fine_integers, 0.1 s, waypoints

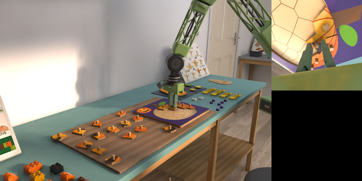R 708 -176 26, 0 0 -100, 29 -96 0, 25. Base. Camera 1290 1028 497, -29 -92 -28, -96 30 0
70838,-17593,2563,-31047,-4669,33,2538,0,0,0

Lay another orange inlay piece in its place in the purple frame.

70838,-17592,3115,-31000,-4591,40,2538,0,-5,3
